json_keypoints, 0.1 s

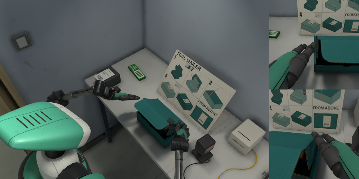R 538 -126 973, -14 64 -76, 97 -7 -25, 33, tips 61 101 76, 27 144 97, 4 153 102, -18 145 98, -40 122 87. L 463 112 990, -1 -57 -82, -93 -30 22, 32, tips 61 -101 76, 27 -143 97, 4 -153 102, -18 -144 98, -40 -123 85. Base. Camera 59 -548 2030, 37 55 -75, 79 -61 -5
{"right": {"points": [555.5, -202.2, 1063.6, 512.8, -123.9, 979.0, 563.7, -127.9, 966.1], "thumb": [60.5, 100.9, 75.7], "index": [26.5, 143.6, 96.6], "middle": [4.5, 153.5, 101.9], "ring": [-17.6, 144.9, 97.8], "little": [-39.7, 121.8, 86.8]}, "left": {"points": [464.4, 180.2, 1088.2, 439.0, 104.1, 995.3, 487.5, 120.0, 983.8], "thumb": [61.1, -100.7, 75.9], "index": [26.9, -143.3, 96.7], "middle": [3.8, -152.8, 102.4], "ring": [-17.5, -144.5, 97.5], "little": [-40.1, -123.1, 85.1]}, "base": [0.0, 0.0, 0.000]}

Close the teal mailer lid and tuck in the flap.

{"right": {"points": [619.6, -182.0, 1082.3, 556.2, -122.6, 995.8, 603.6, -110.4, 984.1], "thumb": [55.8, 103.5, 74.9], "index": [26.6, 143.6, 96.6], "middle": [4.6, 153.4, 101.9], "ring": [-17.8, 144.7, 98.0], "little": [-40.2, 123.6, 84.1]}, "left": {"points": [448.3, 162.8, 1146.6, 409.3, 110.0, 1043.0, 457.0, 118.7, 1032.5], "thumb": [56.0, -103.7, 74.7], "index": [26.9, -143.8, 96.8]}}
